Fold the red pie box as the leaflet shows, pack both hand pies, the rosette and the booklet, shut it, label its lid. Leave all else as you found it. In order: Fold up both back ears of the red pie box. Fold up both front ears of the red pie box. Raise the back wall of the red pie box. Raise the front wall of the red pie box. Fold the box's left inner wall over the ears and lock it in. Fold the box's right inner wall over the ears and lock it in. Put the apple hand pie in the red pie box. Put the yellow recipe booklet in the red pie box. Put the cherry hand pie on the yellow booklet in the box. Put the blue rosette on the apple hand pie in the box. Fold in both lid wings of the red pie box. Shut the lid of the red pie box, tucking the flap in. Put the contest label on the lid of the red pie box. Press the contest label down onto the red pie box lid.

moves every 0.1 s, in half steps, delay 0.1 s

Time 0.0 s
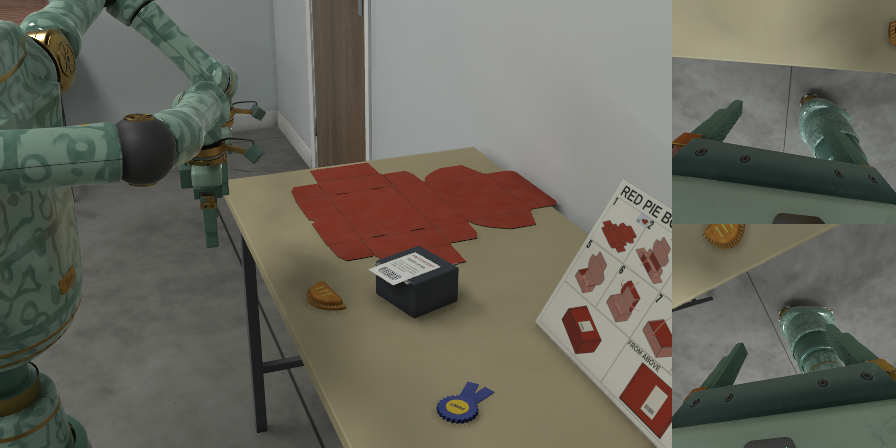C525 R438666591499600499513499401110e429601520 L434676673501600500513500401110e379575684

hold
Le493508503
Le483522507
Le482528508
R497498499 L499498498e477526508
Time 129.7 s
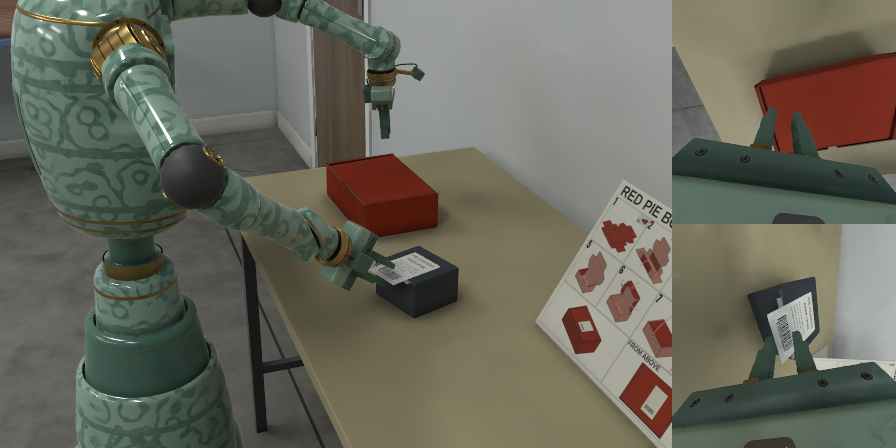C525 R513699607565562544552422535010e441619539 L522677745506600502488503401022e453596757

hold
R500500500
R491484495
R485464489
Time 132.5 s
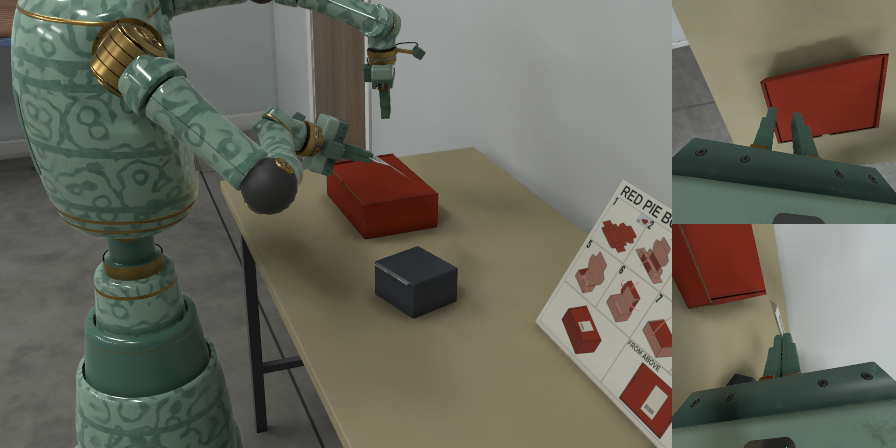C525 R509664671584541536537409518000e465638576 L522665745506600502488503401022e452589760

R495510611504506489500
R495512609505506491500e492528619
R495512609505506491500e490516618
R495514609504506489500e482510616
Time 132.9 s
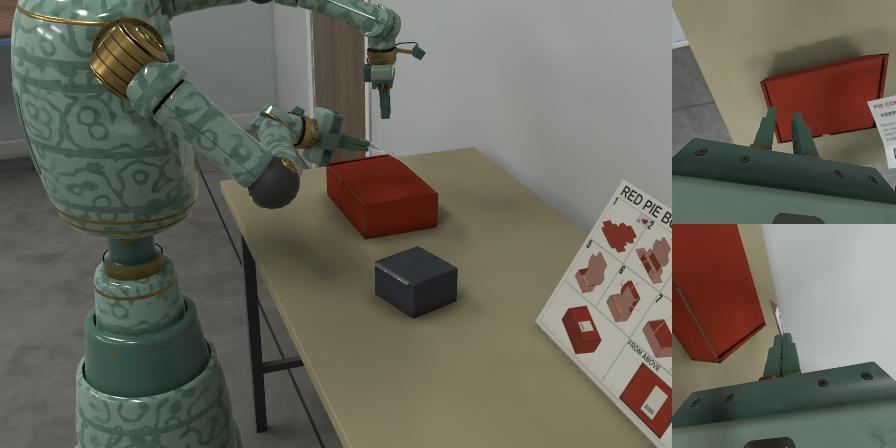C525 R508666696588534533531406513000e465647602 L522665745506600502488503401022e452589760

R496528591504506489500e475506600
R496544563505504491500e474504572
R497542534e482504540
R498522512502500499500e494504516
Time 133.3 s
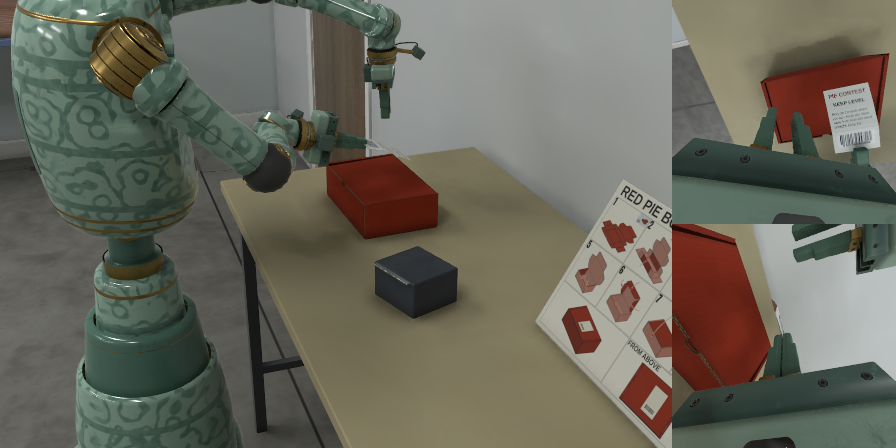C525 R507673713592526530525403508000e460649623 L522665745506600502488503401022e452589760

R500506500500500500500
hold
hold
hold
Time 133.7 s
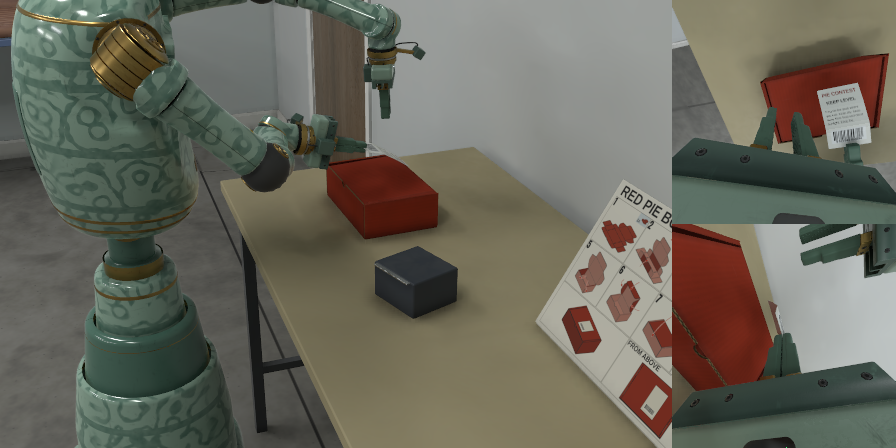C525 R507674714592526530525403508000e459649626 L522665745506600502488503401022e452589760

hold
R501502497
hold
hold
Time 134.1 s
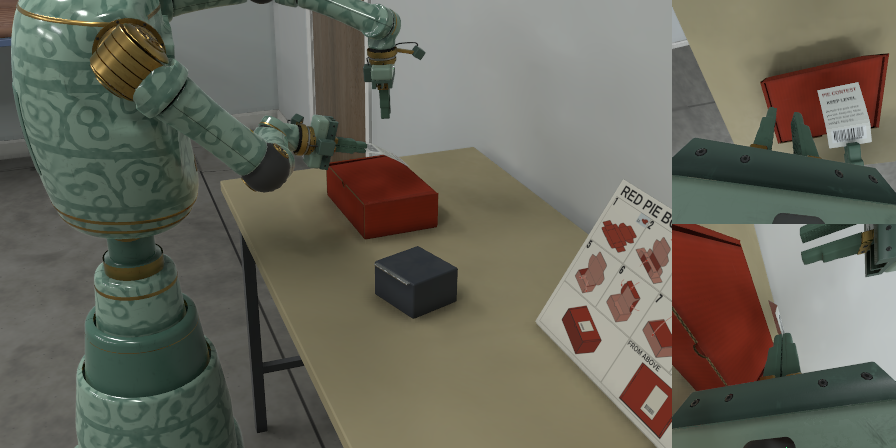C525 R508675713592526530525403508000e459649625 L522665745506600502488503401022e452589760

hold
R502538499 L507528465
R504576500 L514558426
R499576498 L520570411502500499500e531544426
R492554497 L521568413e527548416
